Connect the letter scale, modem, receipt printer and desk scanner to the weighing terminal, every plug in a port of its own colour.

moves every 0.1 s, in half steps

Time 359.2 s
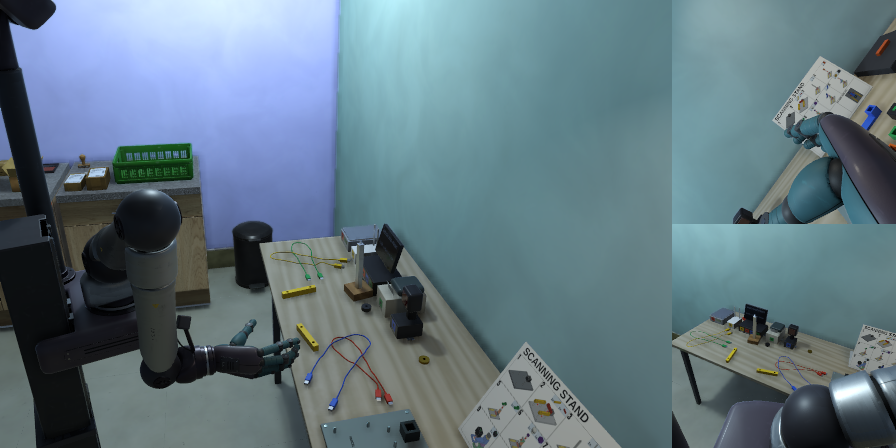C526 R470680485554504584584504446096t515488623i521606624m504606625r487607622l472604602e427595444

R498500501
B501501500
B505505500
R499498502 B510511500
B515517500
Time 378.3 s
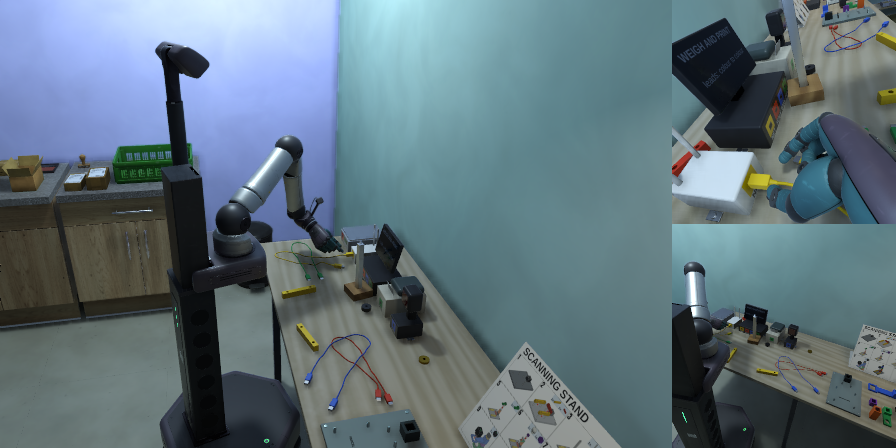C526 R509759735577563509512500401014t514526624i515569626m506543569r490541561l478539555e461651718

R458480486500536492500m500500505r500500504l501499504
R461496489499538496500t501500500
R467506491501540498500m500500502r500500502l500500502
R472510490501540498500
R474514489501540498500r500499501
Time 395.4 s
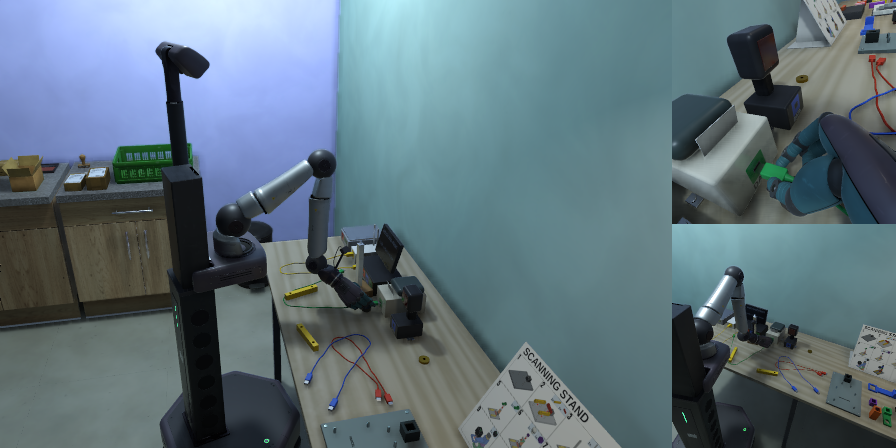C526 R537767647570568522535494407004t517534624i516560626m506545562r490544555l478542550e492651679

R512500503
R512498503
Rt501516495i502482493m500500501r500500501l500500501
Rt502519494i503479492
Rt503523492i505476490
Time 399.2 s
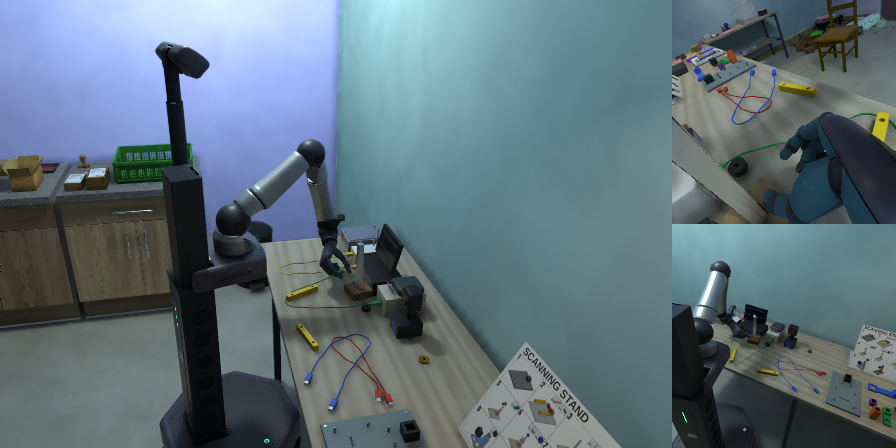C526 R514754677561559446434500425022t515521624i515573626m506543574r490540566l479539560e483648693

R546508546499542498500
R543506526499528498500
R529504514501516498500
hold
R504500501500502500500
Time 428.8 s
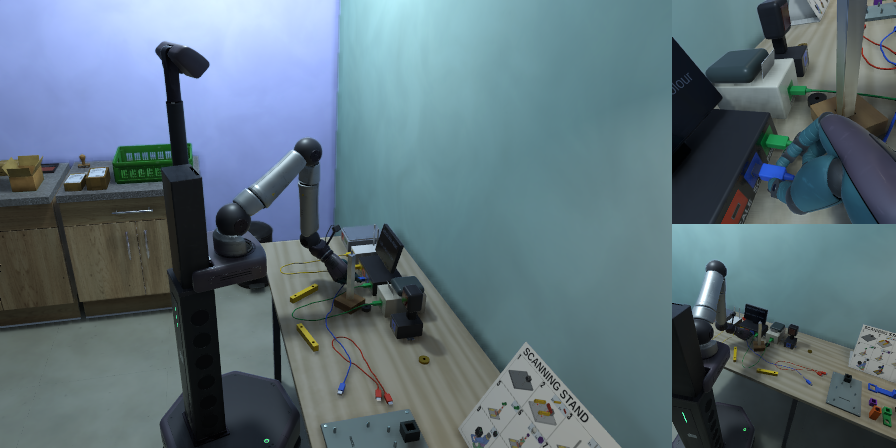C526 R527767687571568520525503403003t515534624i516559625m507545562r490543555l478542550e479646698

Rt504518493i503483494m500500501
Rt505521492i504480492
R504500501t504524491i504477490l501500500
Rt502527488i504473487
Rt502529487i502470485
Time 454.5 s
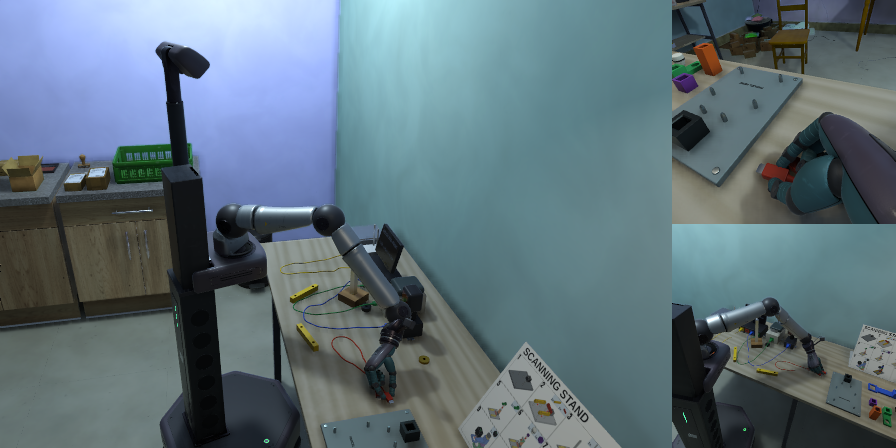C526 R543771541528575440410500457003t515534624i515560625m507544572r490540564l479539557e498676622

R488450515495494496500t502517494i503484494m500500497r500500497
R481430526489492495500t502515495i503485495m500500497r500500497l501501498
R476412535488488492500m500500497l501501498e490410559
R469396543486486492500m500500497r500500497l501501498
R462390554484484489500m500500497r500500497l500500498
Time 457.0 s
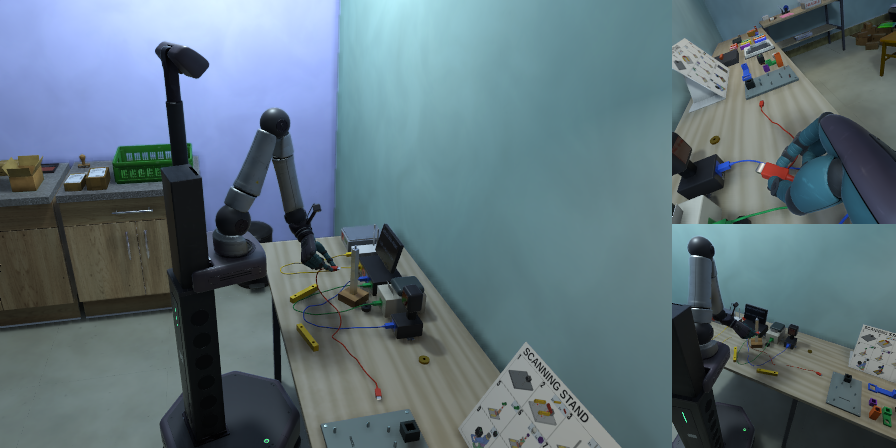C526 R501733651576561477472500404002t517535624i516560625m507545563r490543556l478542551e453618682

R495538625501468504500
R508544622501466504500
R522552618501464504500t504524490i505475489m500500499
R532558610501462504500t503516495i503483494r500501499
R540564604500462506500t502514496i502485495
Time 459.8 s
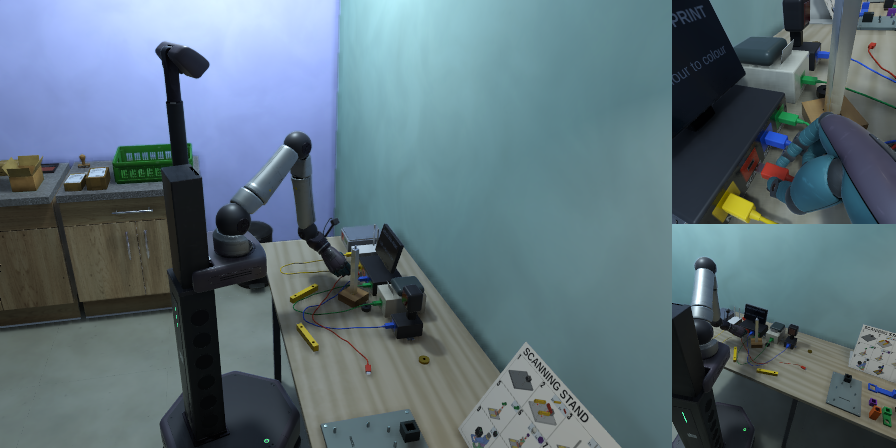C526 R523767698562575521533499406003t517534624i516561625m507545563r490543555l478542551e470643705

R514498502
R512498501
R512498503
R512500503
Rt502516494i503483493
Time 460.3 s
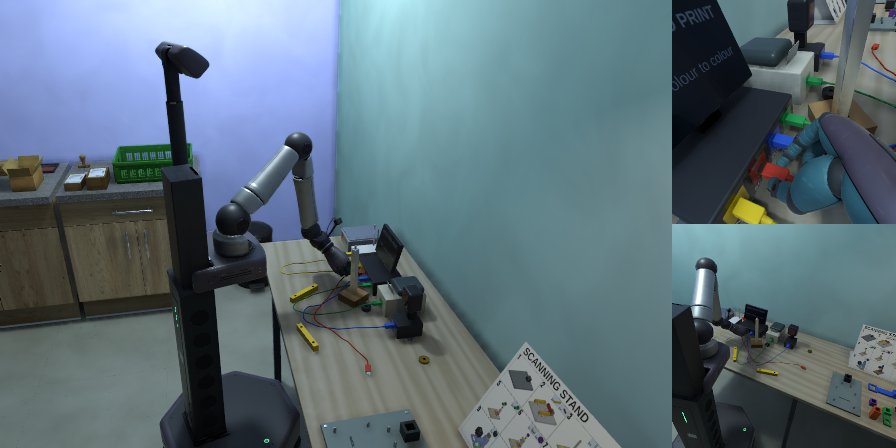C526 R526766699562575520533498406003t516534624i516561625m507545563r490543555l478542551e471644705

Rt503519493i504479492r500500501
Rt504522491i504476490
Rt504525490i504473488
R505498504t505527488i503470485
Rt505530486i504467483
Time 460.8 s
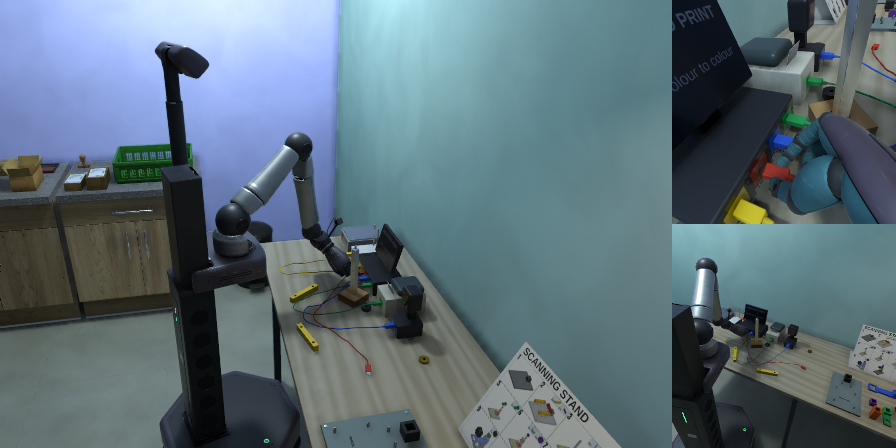C526 R526767698562575520533498405002t515535624i515561625m507545563r490543556l478542551e471644705

R512498509t506531486i507468484
R519498520
R525498530
R525498536
R523500531t503530486e497506510
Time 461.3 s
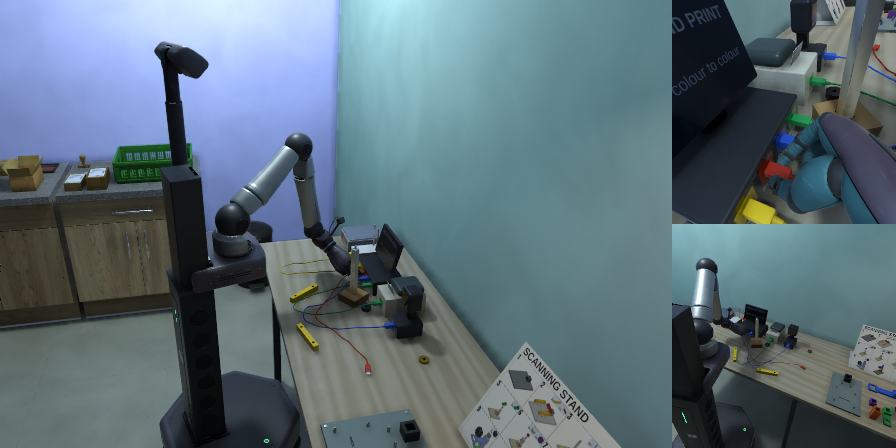C526 R528766700562576519531498405001t515538623i515563626m507545563r490543556l478542551e471644705

R520500526
R511500511
R504502501
R504502499
R504500501
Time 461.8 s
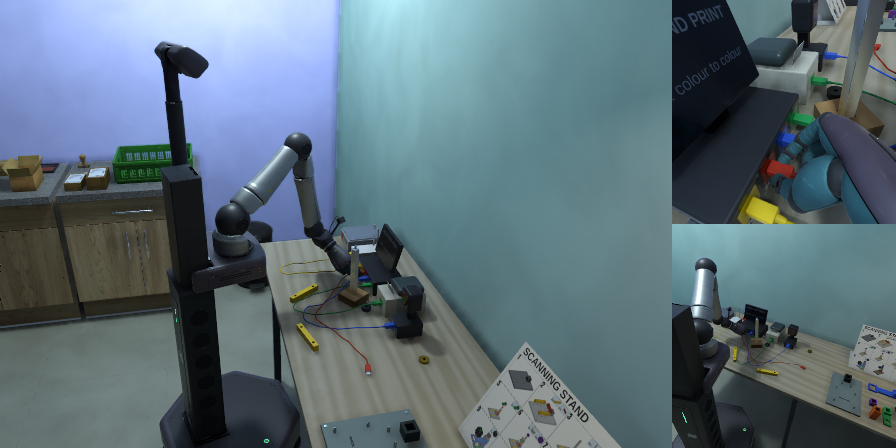C526 R528766701563576519532498405000t513540623i515565626m507545563r490543556l478542551e470644706

hold
hold
R504500501t503521491i505472489
R500498500t501507498i501490498
R497496497t500499500i500501500
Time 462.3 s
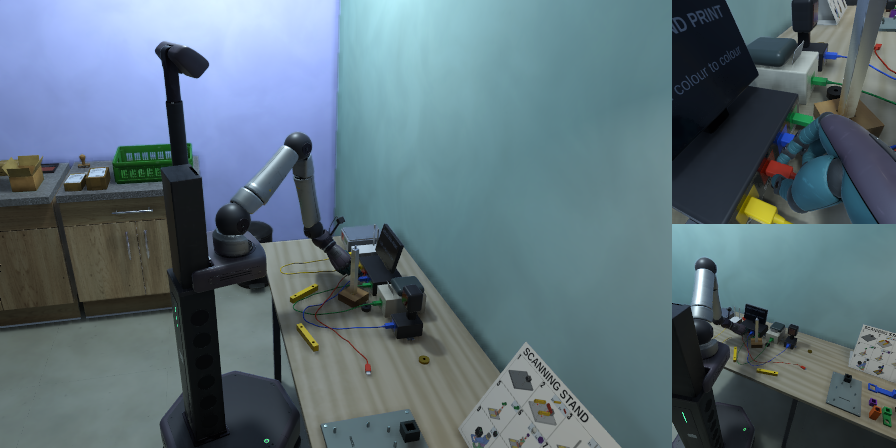C526 R528766700563575520532498405002t514538623i515566626m507545563r490543556l478542551e470644706

R493492496t500497500i499503500
R478480490504498495500t500496500i500505500
R459466483507502489500t501489500i500506499m500499505r500498503l500499504
R439460471508512486500t501490501i500502499m500498507r500499503l500499503
R427464457507522483500i500499499m499499508r500498506l501498506
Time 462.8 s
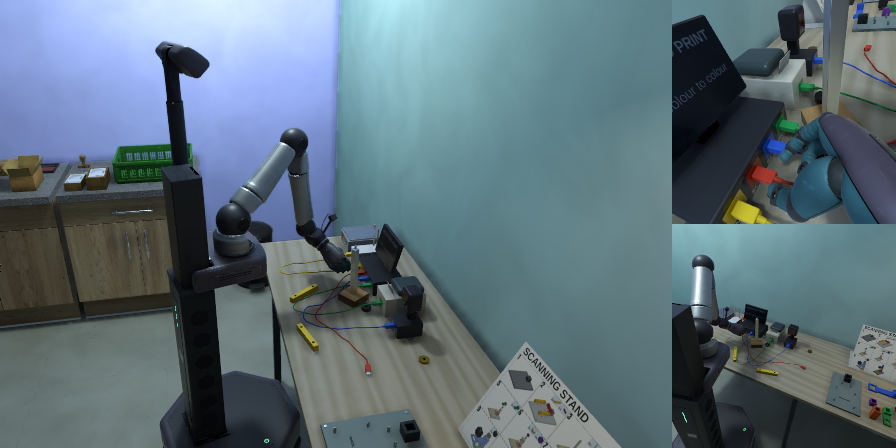C526 R521761697568571521529500404015t514527624i515571625m507543568r490542559l478541554e467640705

R420470437505532483500t501497501i500497500m499500506r500499504l500499503
R421472418503540482500r500500504l500500503
R433476397502542486500m500500502r500500502l500500502
R449480382501542488500m500500502r500500502
R471486372500540492500
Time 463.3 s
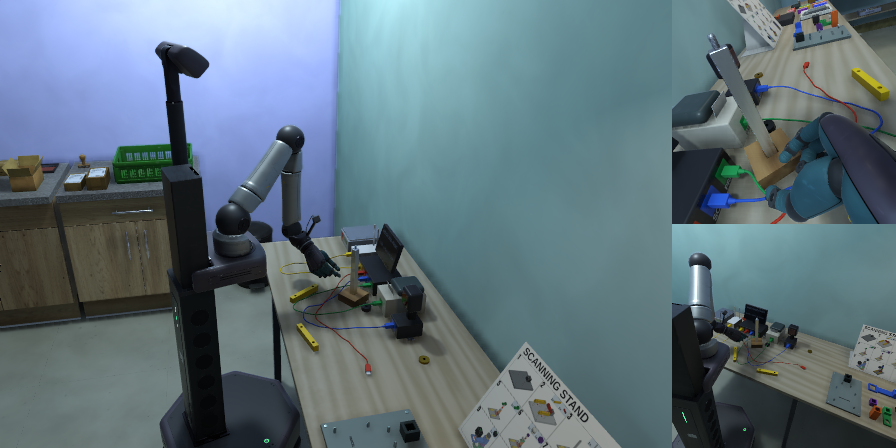C526 R507755677578562501501500400015t515525624i515569626m506543574r490541564l478539558e464638706

R487492366499538496500r500500502l501500501
R496496364501536498500r500499501
R500496363501534498500r500499501
R502498364501534498500
R504498364500534500500
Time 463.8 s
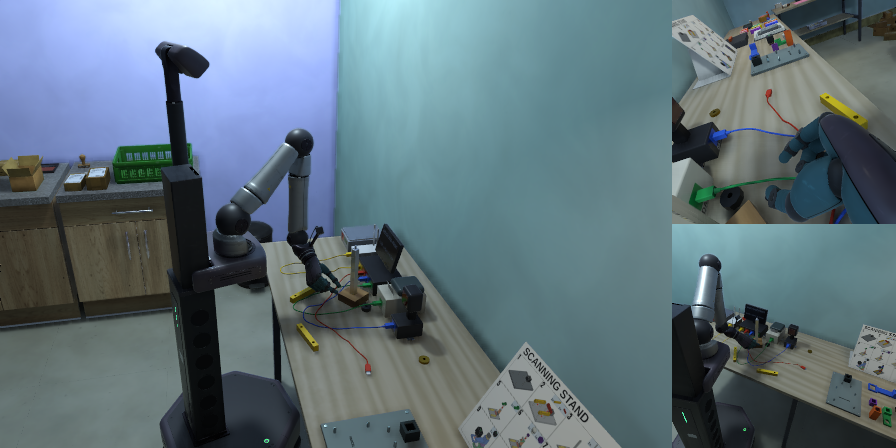C526 R506754647577560480475500403015t515525625i515569626m506543574r490540566l479539559e472639698

R506500365500536500500
R510500364500536500500
R516502365500538500500
R520504365500538500500
R526506368500540500500
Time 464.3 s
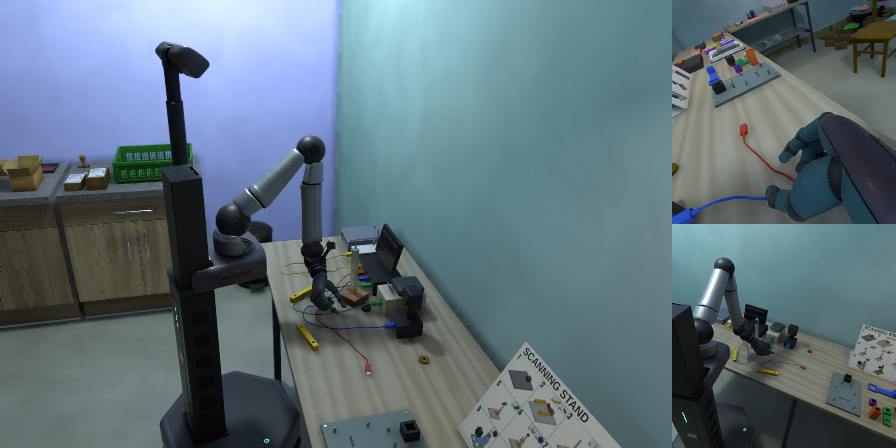C526 R509755617569561460449500414015t515525625i515569626m506543574r490540566l479539559e482641685

R530508369500542500500
R534510375500544500500
R538512382499546502500
R542518400501546502500
R545522419502548501500
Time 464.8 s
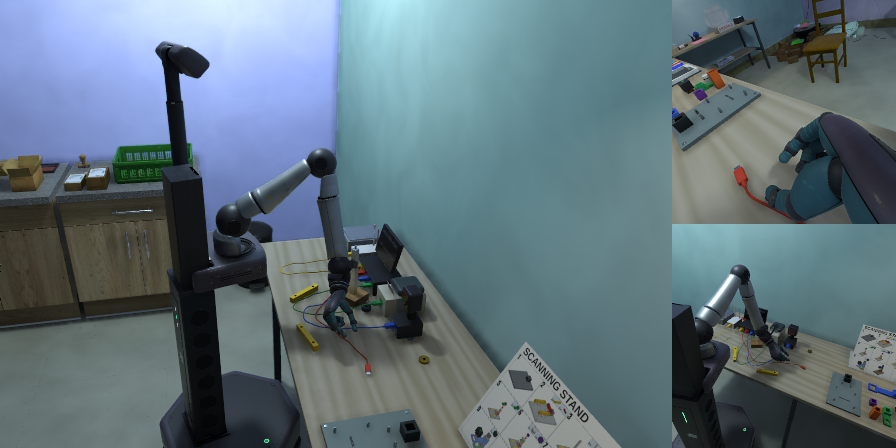C526 R517758590551561439423500436015t515525625i515569626m506543574r490540566l479539559e492646667

R547526442504548501500
R546528461504546501500
R541526478504540501500
R534522489502532501500
R524516494502524501500
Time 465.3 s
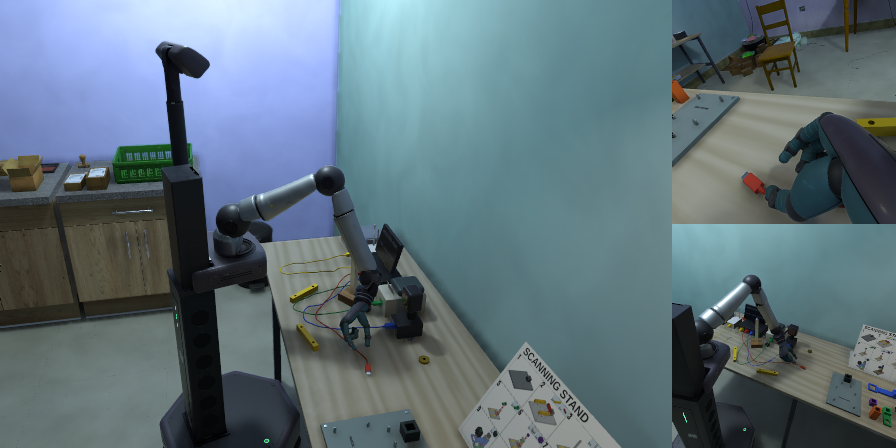C526 R526763583529563428407500462015t515525625i515569626m506543574r490540566l479539559e498656654

R516512496502516501500
R509506498
R502502499500504500500
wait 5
R499498502
hold
hold
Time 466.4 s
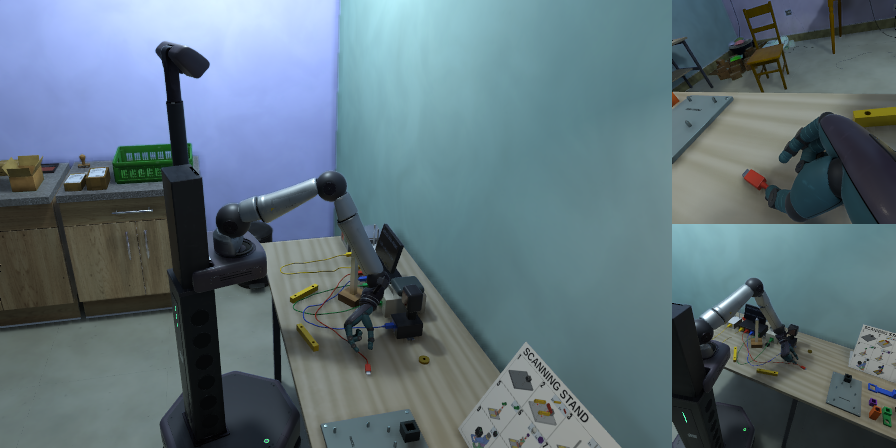C526 R527765583525563426405500468015t515525625i515569626m506543574r490540566l479539559e500659651

R504508476506498502500
R513518454512494503500
R514526442514494504500
R511530451512494503500
R509528467
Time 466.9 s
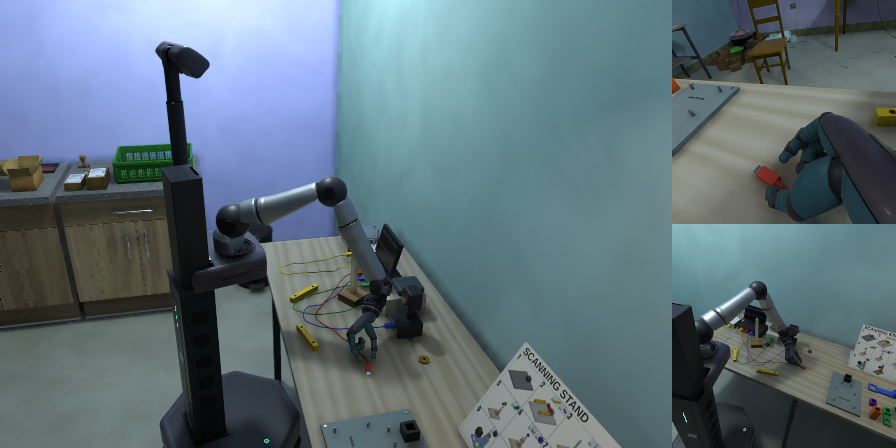C526 R530769575525568432406500465015t515525625i515569626m506543574r490540566l479539559e500662644

R505524481
R502520492
R499512496
hold
hold
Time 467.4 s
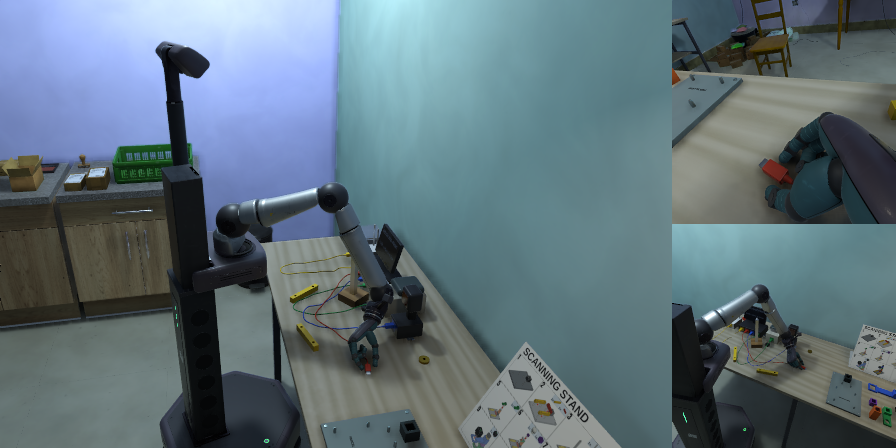C526 R531773572526569433407500464015t515525625i515569626m506543574r490540566l479539559e501666642

Rt500499500
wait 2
Rt499505500i500494500
hold
Rt499505500i500494500
Rt499505500i500493500
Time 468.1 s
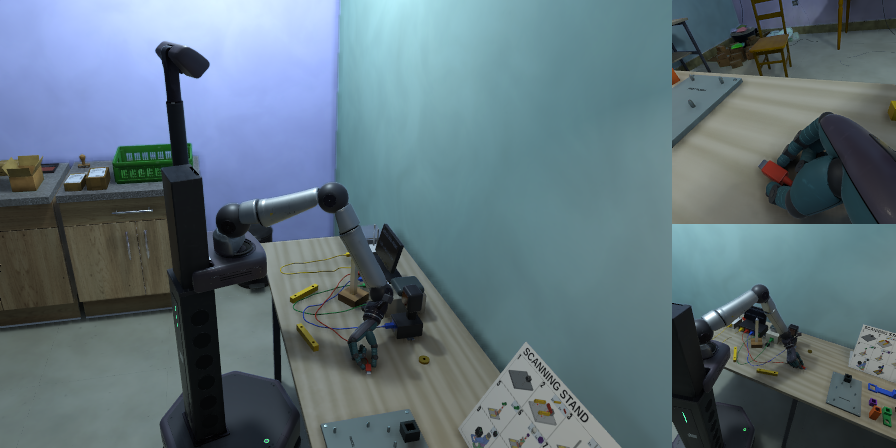C526 R531773572526569433407500464009t516529625i515563626m506543574r490540566l479539559e501666642

Rt499505500i500493500
Rt500505500i501492500
Rt500512496i502487495m500500499r500500499
Rt502525490i505476488m500500497r500500497l500500498
R498502499t504534484i507468482
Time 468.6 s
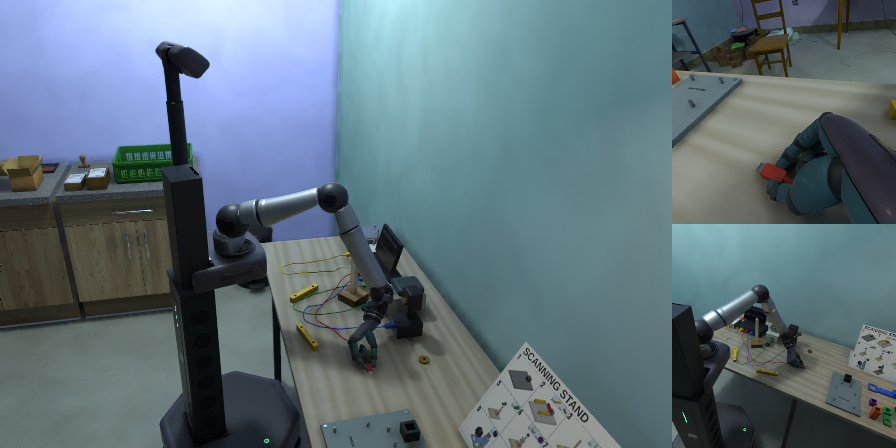C526 R531773572526569433407500464004t516532624i516559625m506543572r490540564l479540558e501666642

Rm500500497r500500497l501500497
Rt503533485m500500497r500500497
Rm500500497l501501498
Rm500500497r500500497l500500498
hold
R498496499m500500497r500501497l500500498
R498488499
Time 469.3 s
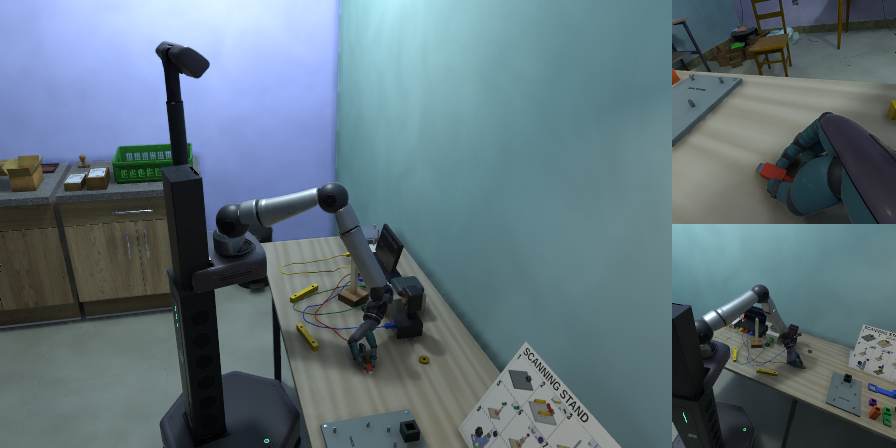C526 R531773572526569433407500464003t516533624i516559625m506544567r490540559l479540554e501666642

R495474503500498500500t503529487i506471486m500500497r500501498l500501498
R492458506498494499500t503522492i504479491m500500497r500501498l500501498
R487438511496488499500t502515495i502485495
R481418516493484496500i502484494m500501498r499501499l500501499e470424542
R477400525493480496500r499501499e459410551
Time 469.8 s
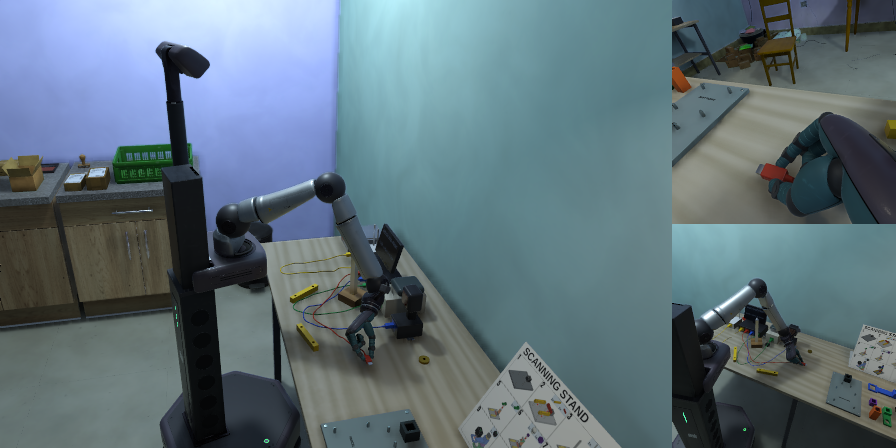C526 R529763574530568433409500459004t515533624i515560626m506544563r490542556l478541551e498656645

R472386536491478495500t503515495r499502499
R468382547493478496500
R468384558493478496500
R469388568495478496500t503516494i503482493
R470396579495478496500t503520493i504479491
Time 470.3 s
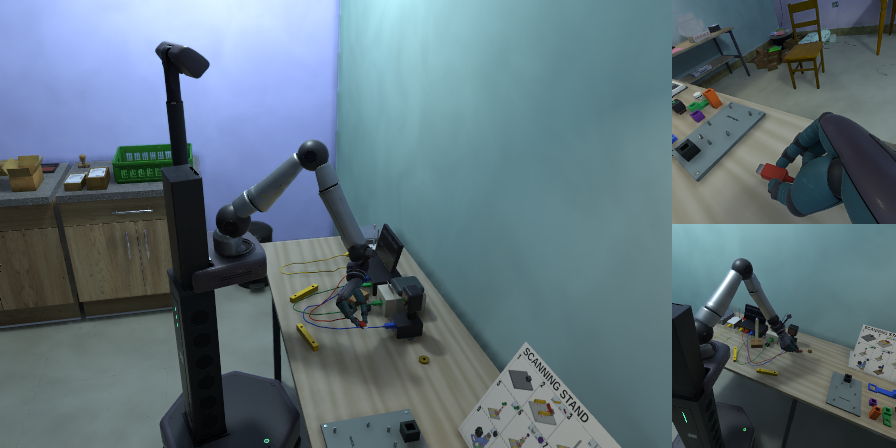C526 R524738584544563436417500444004t515533624i516560626m506545563r489543556l478542551e483633657

R472400588497478497500t504523492i505476490
R471406592496480499500t504526490i505473488
R473408592498480499500t505530488i506471486
R473408592498480499500t505532485i507468483
R473408592499480498500
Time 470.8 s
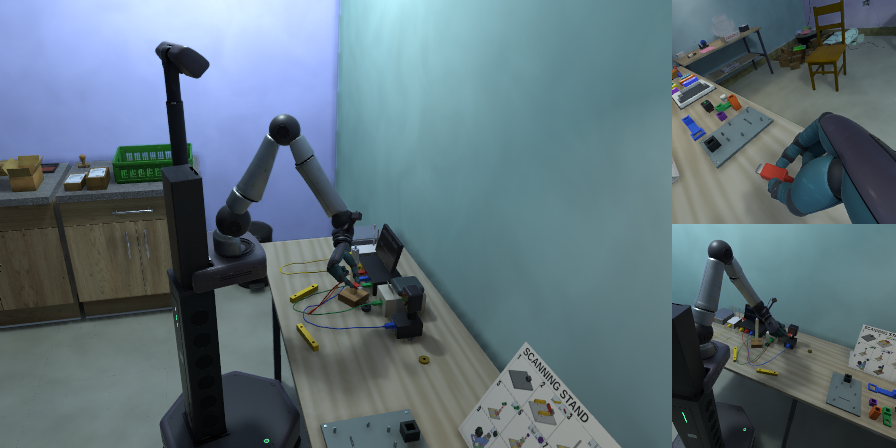C526 R518717604554561443427500431003t515533624i516559625m506545563r489543556l478542551e460616663

R472408594499482498500
R472408594499482498500
R473410592498482499500
R473410592498480499500
R474414595498480499500
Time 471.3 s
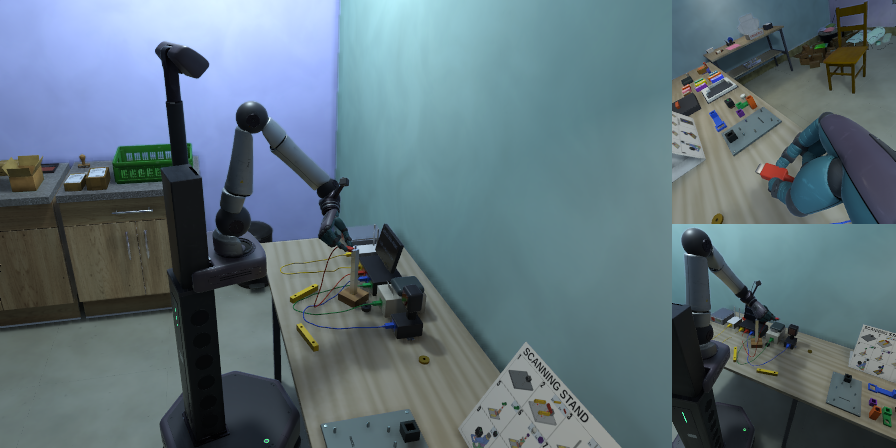C526 R513697626563560450438500422003t515534624i516559626m506545563r489543556l478542551e435608661

R473420600499478498500
R473430607499478498500
R471444614499476498500
R472458619500476500500
R473472623500474500500
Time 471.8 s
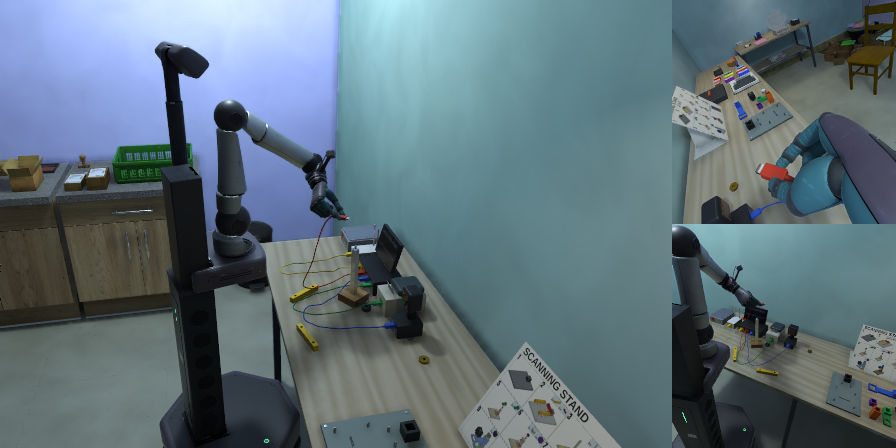C526 R507683650571559462452500412003t515534624i516559626m506545563r489543556l478542551e421606656

R474484626500474500500
R473494628500474500500
R473500629500474500500
R473500628500474500500
R473500628500474500500
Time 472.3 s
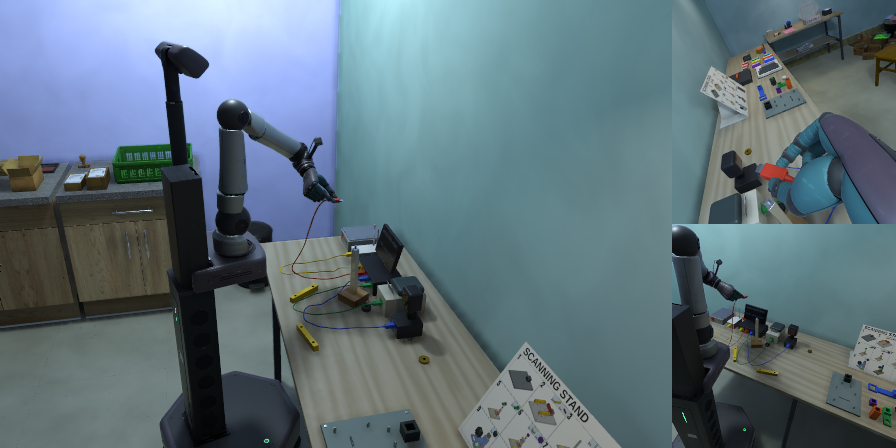C526 R501681679577559476470500404003t515534624i516559626m506545563r489543556l478542551e424606659

R473500628500474500500
R473504628502474501500t505528488i506470485
R474510626502474501500t504520493i504478491m500501499
R477522622502474501500t503514496i503484494
R480538619500474500500
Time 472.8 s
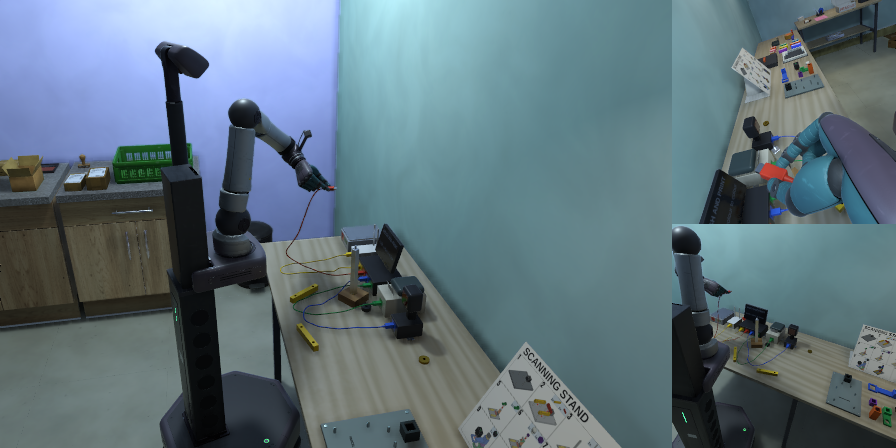C526 R496682708580559491489500401004t516533624i516559626m506546562r489543556l478542551e432608670

R483554614500474500500t502515495
R488570606500474500500m500499501
R493584595501476502500
R497594588501476502500t503519494i503481493
R498598584501478502500t503522492i504478491
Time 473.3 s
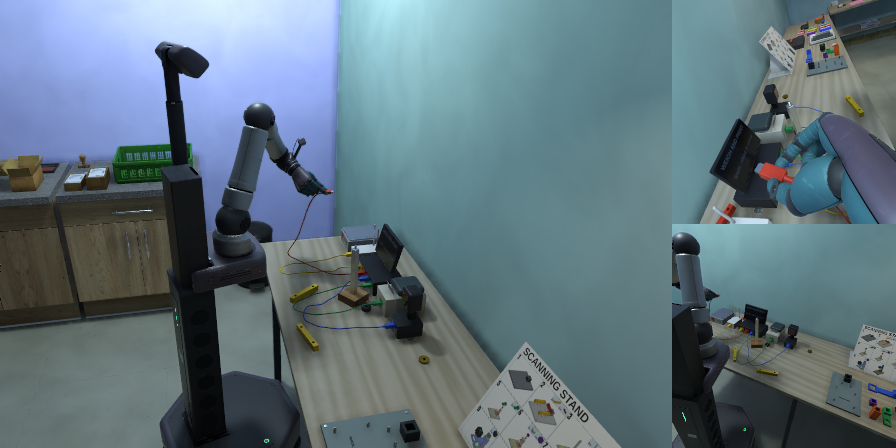C526 R494698732580560506508500400004t516533624i517559626m506545563r489543556l478542551e441616688

R496600582499478502500t503525490i504475488
R497602580499478502500t504527488i499471485
R499602581499478502500t509528487i495469482
R499602581501478502500t513530486
R499602581501478502500t513532485i505469483
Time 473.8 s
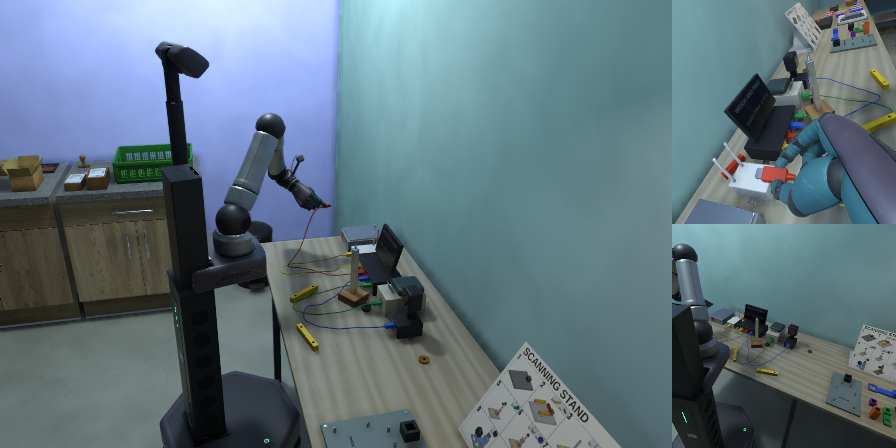C526 R493721751577561518523499403003t513533624i517558625m506545563r489543556l478542551e447629707

R499602579501478502500i505469484
R505606574499480504500t506532485
R511610567498482506500
R519614559498484508500t499531486
R526616549497484510500
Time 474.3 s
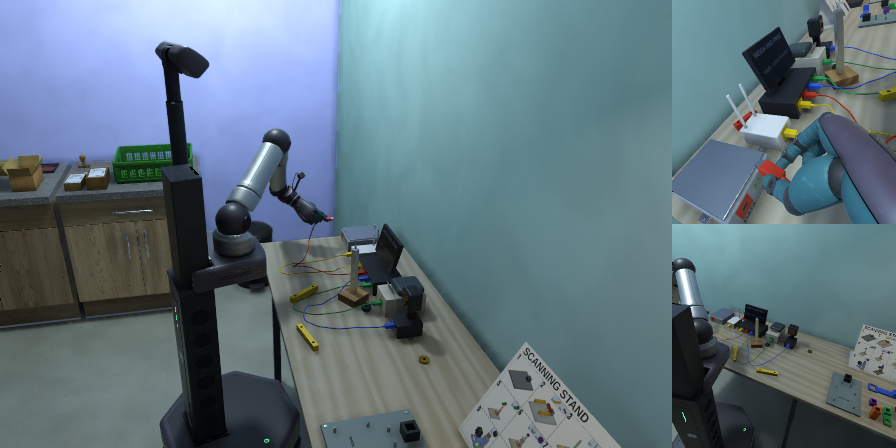C526 R495745768572563528537499407003t523534624i516559625m507545563r489543556l478542551e450648722

R529608537497486510500t498531486
R529592524497490510500
R525568515498494508500
R519548507498496506500
R512530503499498504500t498528488i506471485
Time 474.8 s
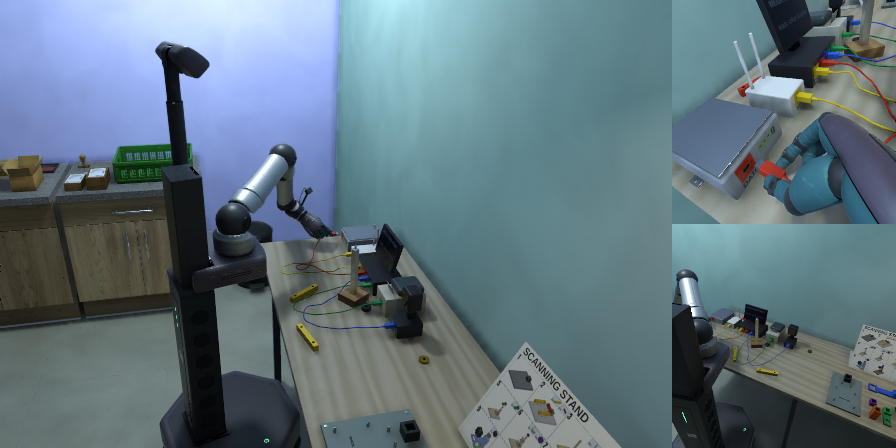C526 R500764774566568531543500410003t521534624i516559625m507545563r489543556l478542551e455662728

Rt496520493i504478491m500501499
R502504499t495513496i503484494
hold
Rt500515495
Rt503515495m500500501
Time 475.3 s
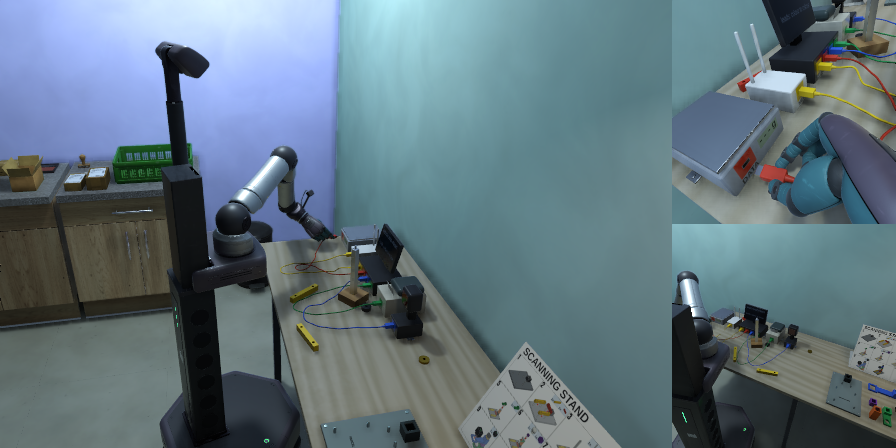C526 R501766774565569531543500410005t514532624i516559626m507546562r489543556l478542551e456664728

hold
hold
hold
R499496496
hold
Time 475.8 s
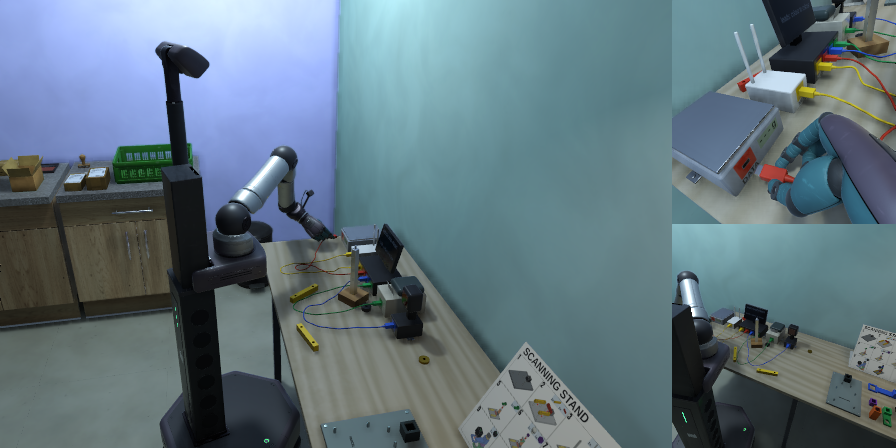C526 R501766774565569531543500410005t515532624i516559626m507546563r489543556l478542551e456664728

hold
hold
R504500501501506502500
R509500505501514502500
R512500508501520504500
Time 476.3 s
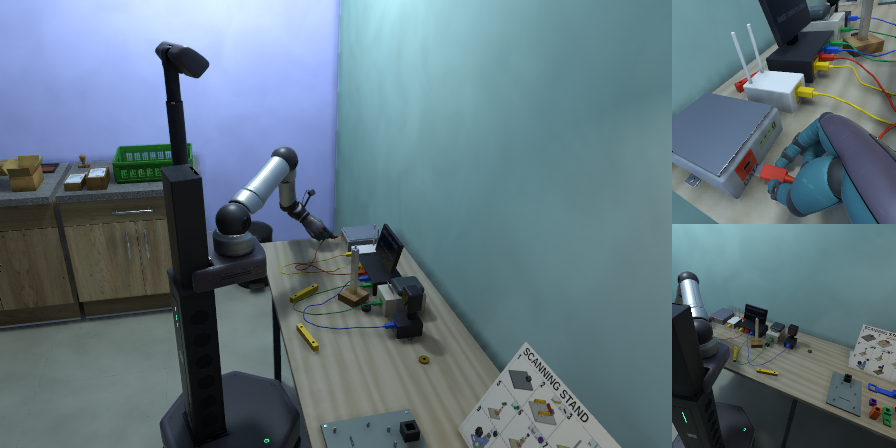C526 R502766774566570528539501408005t515532624i516559626m507546563r489543556l478542551e456664728

R514500508501522504500
R511500507501518504500t504515495
R507500504501512502500
R504498501502506501500
hold
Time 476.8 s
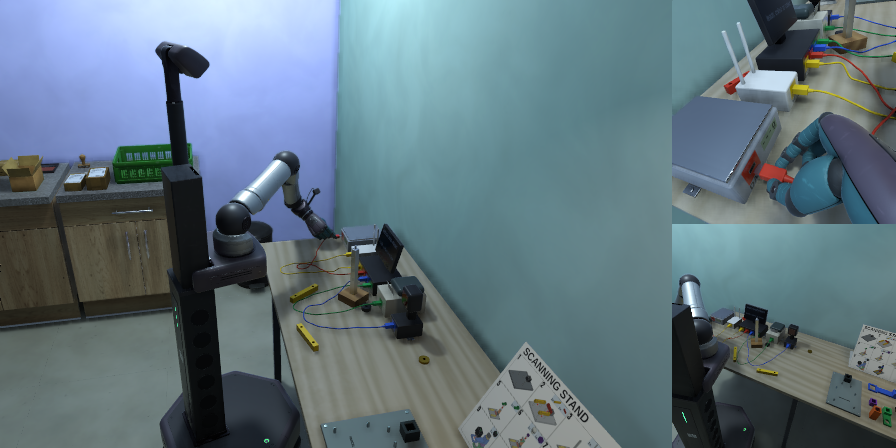C526 R504767776567571522529502404005t517532624i516559626m507546563r489543556l478542551e458669729

R501498498
hold
hold
R501498498494498500500
R501498498489496501500
R502498499
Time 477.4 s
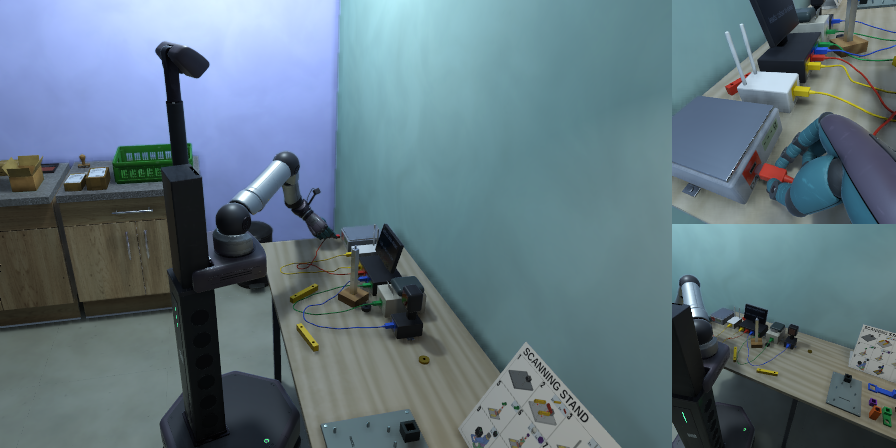C526 R505767776566572520530499405005t517532624i516559626m507546563r489543556l478542551e457670729

R504498499496496501500
R506498500
R508498500
R510498501
R512498501
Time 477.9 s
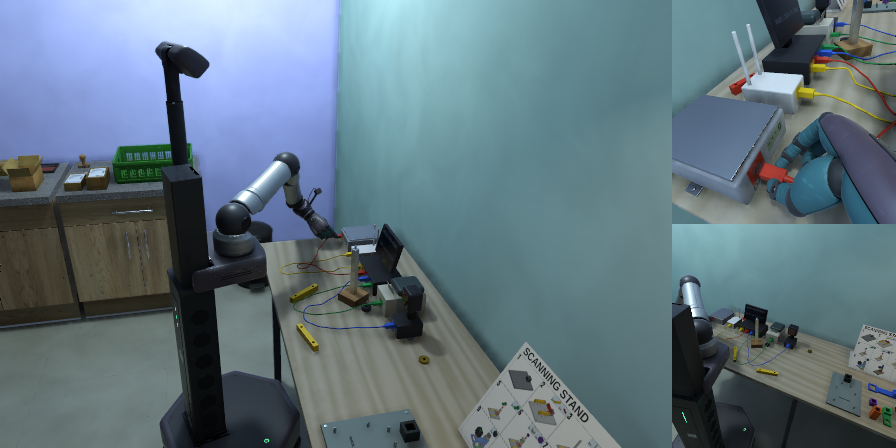C526 R506767776566573520532498405005t516532624i516559626m507546563r489543556l478542551e458670729

hold
Rt503519494i503481493
Rt504522492i504478491
Rt504525491i504475489
Rt505527489i504471486
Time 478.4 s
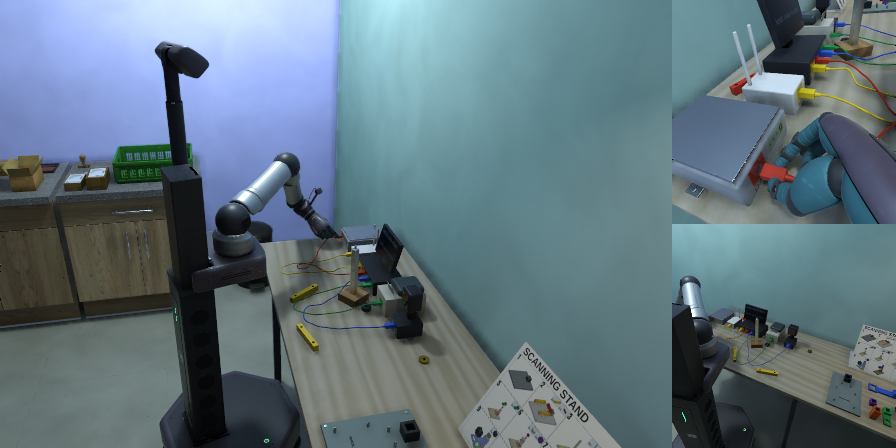C526 R507767776566573520531498405004t516533624i517559626m507546563r489543556l478542551e458670729

Rt505530487i504468484
Rt506532485i507468483
R504498499
R513498506t506531486
R524498511e496514507
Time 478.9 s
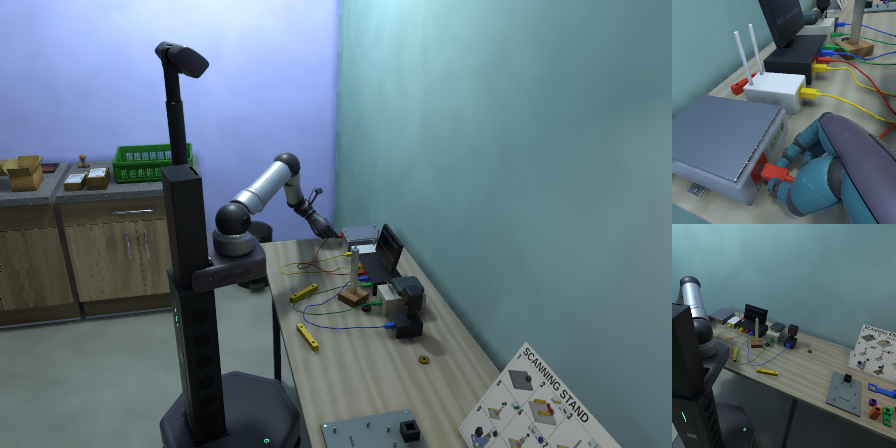C526 R507767777566573520531498405003t516534624i516559626m507546563r489543556l478542551e458671729

R530498519e500522506
R531498525e497526510
R527498524t504530486e500524508
R526498519e503518505
R517500507e504504499
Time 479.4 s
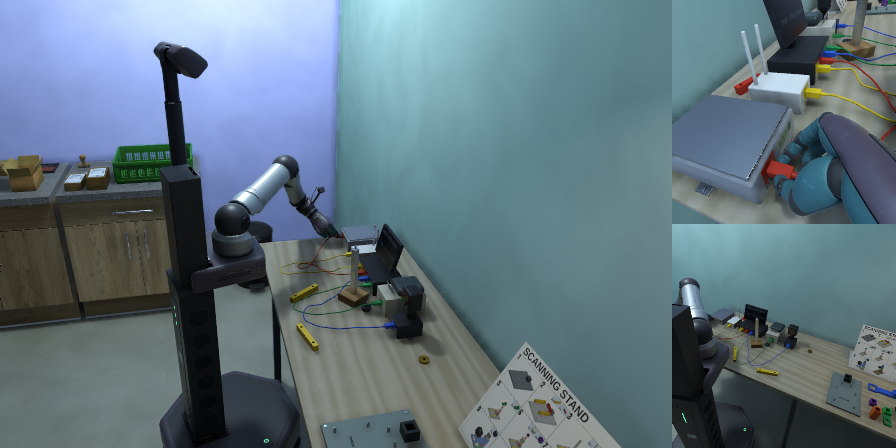C526 R509766779566573519530497405001t511539622i515565626m507546563r489543556l478542551e457673730

R508500494502498499500
R506500493
R508500494
hold
hold
